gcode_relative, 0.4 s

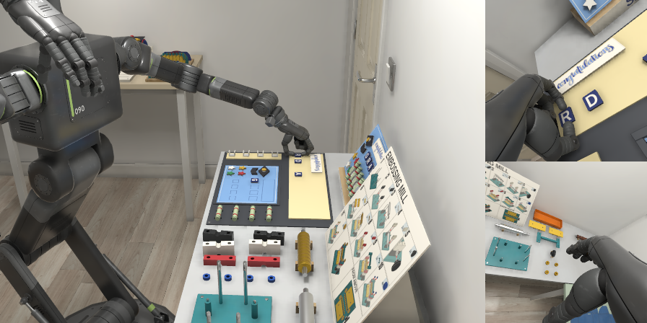R 425 -407 549, -1 0 -100, 100 0 -1, 96, tips 15 -12 123, 21 106 124, 4 106 125, -13 107 122, -28 104 102. L 461 556 -2, 4 2 -100, -93 -37 -5, 10, tips 18 -29 106, 18 -64 108, 7 -44 67, -10 -41 60, -22 -41 54. Base. Camera 1080 -1048 818, -42 80 -44, 89 45 -2

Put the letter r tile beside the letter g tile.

T2 G91 G1 X-0.6 Y-2.8 Z11.9 A0.0 B0.0 C0.0 S0.0
T2 M100 (thumb) -0.4 -3.1 -1.3
T2 M100 (index) -0.2 2.0 -1.0
T2 M100 (middle) 0.0 -0.1 -2.8
T2 M100 (ring) -1.0 -1.4 -2.5
T2 M100 (little) -0.1 -0.4 -0.9
